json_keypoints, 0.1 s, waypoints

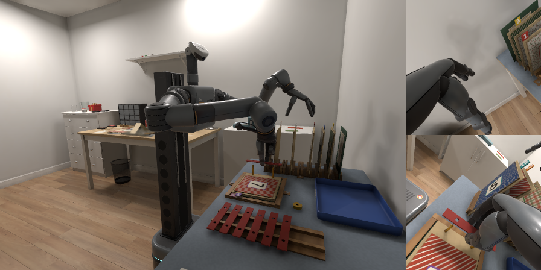R 494 -230 78, 0 -1 -100, -2 100 -1, 15, tips 17 30 123, 25 62 124, 6 62 124, -14 42 56. L 598 154 233, 0 0 -100, -100 0 0, 96, tips 17 13 122, 29 -106 123, 6 -107 125, -18 -107 121. Base. Camera 655 -1051 348, -46 87 -19, 89 46 -3
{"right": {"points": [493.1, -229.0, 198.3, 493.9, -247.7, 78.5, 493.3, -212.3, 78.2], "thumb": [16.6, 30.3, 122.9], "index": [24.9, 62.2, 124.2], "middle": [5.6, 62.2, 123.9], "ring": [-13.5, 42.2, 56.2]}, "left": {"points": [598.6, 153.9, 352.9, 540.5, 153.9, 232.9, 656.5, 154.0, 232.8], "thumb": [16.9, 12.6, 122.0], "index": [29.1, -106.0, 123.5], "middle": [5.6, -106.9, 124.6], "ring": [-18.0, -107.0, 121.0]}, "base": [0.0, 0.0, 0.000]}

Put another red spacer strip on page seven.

{"right": {"points": [495.8, -235.6, 193.7, 495.5, -246.3, 73.7, 495.3, -225.1, 73.7], "thumb": [18.5, 41.4, 120.3], "index": [24.9, 56.6, 122.6], "middle": [5.6, 56.5, 121.9], "ring": [-13.3, 41.8, 57.0]}, "left": {"points": [598.7, 155.0, 352.5, 540.6, 155.1, 232.6, 656.6, 155.1, 232.5]}, "base": [0.0, 0.0, 0.001]}
